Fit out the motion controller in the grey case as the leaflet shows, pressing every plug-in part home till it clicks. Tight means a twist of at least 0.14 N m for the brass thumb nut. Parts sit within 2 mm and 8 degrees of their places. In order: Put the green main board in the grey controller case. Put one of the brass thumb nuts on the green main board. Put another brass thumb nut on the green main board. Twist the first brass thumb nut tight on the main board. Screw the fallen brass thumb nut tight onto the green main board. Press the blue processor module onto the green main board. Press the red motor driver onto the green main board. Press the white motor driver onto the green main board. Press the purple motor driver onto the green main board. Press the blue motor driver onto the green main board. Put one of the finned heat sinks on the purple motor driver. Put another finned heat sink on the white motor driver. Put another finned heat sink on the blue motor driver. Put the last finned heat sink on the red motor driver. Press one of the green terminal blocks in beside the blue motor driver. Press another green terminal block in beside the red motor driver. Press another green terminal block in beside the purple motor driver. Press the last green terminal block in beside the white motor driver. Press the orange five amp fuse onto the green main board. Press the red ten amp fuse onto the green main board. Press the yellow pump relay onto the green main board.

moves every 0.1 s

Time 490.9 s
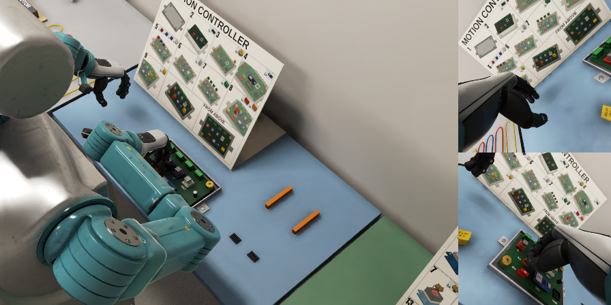C551 R460770455507600506575491566000t515541624i521552625m505552625e485727379 L429761501494600498426494433036t515479624i521428625m505427625e346685492

hold
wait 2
R502503499
R502502499
R503502499
hold
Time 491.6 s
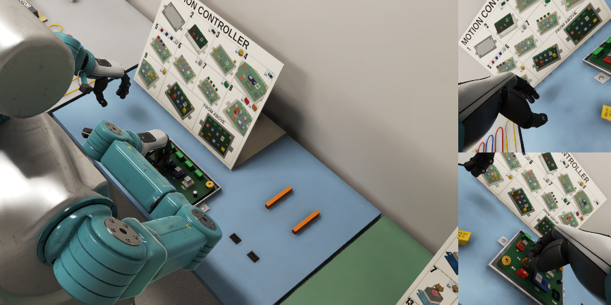C551 R461769455507600506575491566000t516541624i521552625m505552625e485727379 L430761501494600498426494433036t515479624i521428625m505427625e346685492

R503503499
R504503499
hold
hold
hold
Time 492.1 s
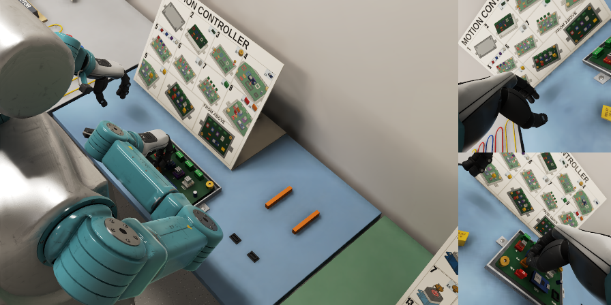C551 R461769455507600506575491566000t516541624i521552625m505551625e486727379 L430761501494600498426494433036t515479624i521428625m505427625e346685492

hold
hold
R501503499
hold
R501505498
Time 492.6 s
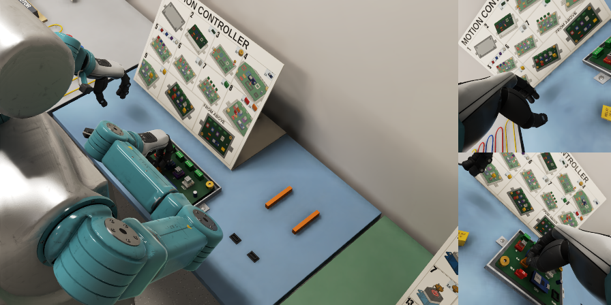C551 R461769455507600506575491566000t516541624i521552625m505551625e486727379 L430761501494600498426494433036t515479624i521428625m505427625e346685492

R501506498
R501507498
R501508498t500504499
R501509498
R500510498
